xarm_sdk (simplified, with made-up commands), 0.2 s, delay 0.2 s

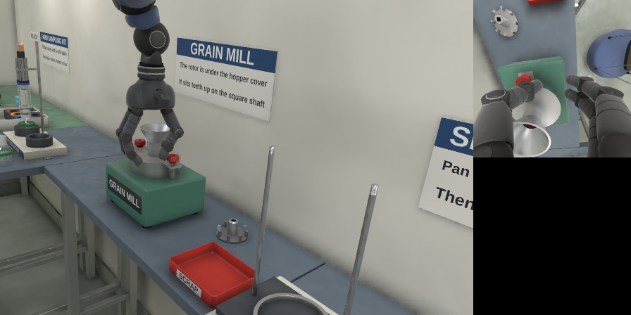R 707 -79 182, 1 0 -100, -99 17 -1, 42, tips 0 -30 175, 15 35 178, -15 36 178. Base. Camera 280 -867 482, 63 71 -31, 76 -64 9
arm.set_servo_cartesian([707.5, -79.2, 182.4, -179.2, 0.0, -99.7])
arm.set_gripper_position(236)
arm.move_thumb(0.0, -29.6, 174.6)
arm.move_index(15.2, 35.0, 177.6)
arm.move_middle(-15.2, 35.6, 177.7)
base.move(0.0, 0.0, 0.0)

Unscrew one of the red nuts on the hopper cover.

arm.set_servo_cartesian([730.0, -104.3, 181.4, -179.5, -0.1, -100.2])
arm.set_gripper_position(269)
arm.move_thumb(0.0, -36.0, 177.0)
arm.move_index(15.2, 35.1, 177.6)
arm.move_middle(-15.2, 35.6, 177.6)
base.move(0.1, -0.2, 0.0)
